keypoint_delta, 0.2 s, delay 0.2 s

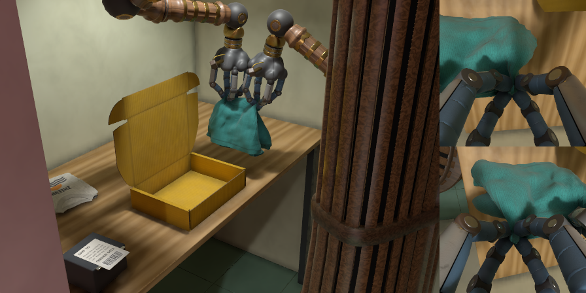R 125 583 1552, -20 97 14, -16 -17 97, 10, tips 0 -14 174, 15 -1 175, 0 15 175, -10 -1 172. L 26 583 1618, -8 100 5, -98 -6 -19, 10, tips 0 15 175, 13 0 173, 1 -14 174, -12 0 173. Base. Camera 829, 0 43 90, 100 1 0

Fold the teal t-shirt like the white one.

R499475491494497511497500491t500516490i473500481m500474482r521501486 L497474492505500503486499499t500484490i476501483m499525483r524500483 B500500500
